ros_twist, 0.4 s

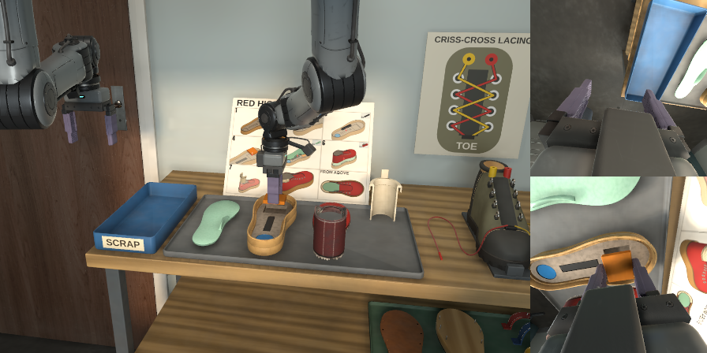R 451 -114 71, 0 0 -100, 100 0 0, 48. L 366 328 225, 0 0 -100, 0 -100 0, 94. Base. Camera -682 -280 548, 92 16 -35, 17 -99 0

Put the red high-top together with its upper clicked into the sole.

right_twist: {linear: {x: 0.001, y: -0.002, z: -0.013}, angular: {x: 0.00, y: 0.00, z: 0.00}}
right_gripper: {position: 0.045}
left_twist: {linear: {x: 0.000, y: 0.000, z: 0.000}, angular: {x: 0.00, y: 0.00, z: 0.00}}
left_gripper: {position: 0.094}
cmd_vel: {linear: {x: 0.000, y: 0.000}, angular: {z: 0.000}}
